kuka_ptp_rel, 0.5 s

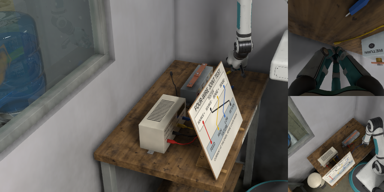R joints 28 53 131 35 -43 -41, 410 -292 86, 27 -58 -77, 87 -19 45, 0, tips 0 -10 148, 11 -4 152, 1 2 148, -7 10 152, -9 -3 152. Torso joints 835. Base. Camera -12 1611 1069, 38 -77 -51, -91 -42 -5

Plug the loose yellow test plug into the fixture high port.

PTP_REL {A1 -0.67, A2 0.56, A3 -2.02, A4 5.07, A5 -0.15, A6 -0.18}
GRIP(25.5)
SET_thumb({thumb_x 0.0, thumb_y -21.1, thumb_z 2.2})
SET_index({index_x 26.4, index_y -8.1, index_z 2.4})
SET_middle({middle_x 13.2, middle_y 19.4, middle_z 2.3})
SET_ring({ring_x -17.7, ring_y 21.7, ring_z 3.3})
SET_little({little_x -26.9, little_y -9.2, little_z 2.9})
